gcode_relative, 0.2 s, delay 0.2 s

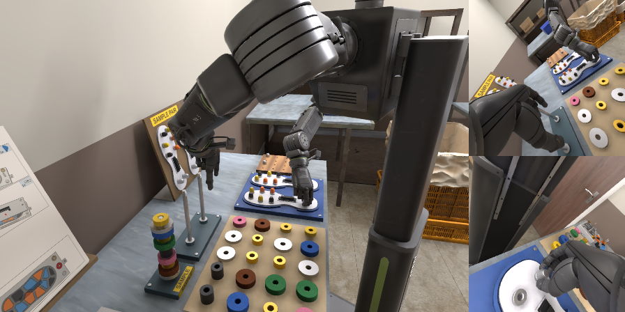R 167 16 42, 0 -1 -100, -70 71 -1, 11, tips 12 25 104, 20 50 105, 5 48 105, -8 35 48, -18 34 43. L 263 342 238, 0 0 -100, -54 84 0, 38, tips 13 -5 104, 12 -73 105, 5 -36 63, -9 -33 55, -18 -33 50. Base. Camera -195 779 572, 61 -69 -40, -76 -65 -3

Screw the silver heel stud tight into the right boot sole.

T1 G91 G1 X0.0 Y0.0 Z0.0 A-0.5 B0.2 C-11.5 S0.0
T1 M100 (ring) 0.1 1.5 -1.4
T2 G91 G1 X0.0 Y0.0 Z0.0 A0.0 B0.0 C0.0 S37.5
